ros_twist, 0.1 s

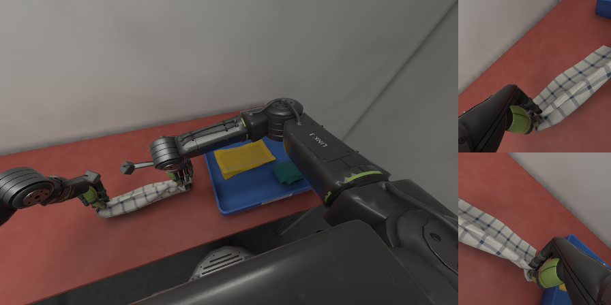R 404 69 103, -26 0 -96, 96 2 -26, 0, tips 13 37 124, 19 50 125, 5 52 127, -12 47 121, -28 49 109. L 398 316 104, -27 0 -96, -96 -2 27, 0, tips 16 -39 125, 22 -52 126, 3 -48 125, -12 -47 122, -27 -49 109. Base. Camera 96 -20 608, 59 -19 -78, -30 -96 0

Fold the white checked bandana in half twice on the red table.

right_twist: {linear: {x: -0.047, y: -0.002, z: 0.132}, angular: {x: -0.02, y: 0.61, z: 0.00}}
right_gripper: {position: 0.000}
right_thumb: {thumb_x: 0.000, thumb_y: 0.000, thumb_z: 0.000}
right_index: {index_x: 0.000, index_y: 0.000, index_z: 0.000}
right_middle: {middle_x: 0.000, middle_y: 0.000, middle_z: 0.000}
right_ring: {ring_x: 0.000, ring_y: 0.000, ring_z: 0.000}
right_little: {little_x: 0.000, little_y: 0.000, little_z: 0.000}
left_twist: {linear: {x: -0.045, y: 0.001, z: 0.136}, angular: {x: -0.02, y: 0.60, z: 0.01}}
left_gripper: {position: 0.000}
left_thumb: {thumb_x: 0.000, thumb_y: 0.000, thumb_z: 0.000}
left_index: {index_x: 0.000, index_y: 0.000, index_z: 0.000}
left_middle: {middle_x: 0.000, middle_y: 0.000, middle_z: 0.000}
left_ring: {ring_x: 0.000, ring_y: 0.000, ring_z: 0.000}
left_little: {little_x: 0.000, little_y: 0.000, little_z: 0.000}
cmd_vel: {linear: {x: 0.000, y: 0.000}, angular: {z: 0.00}}
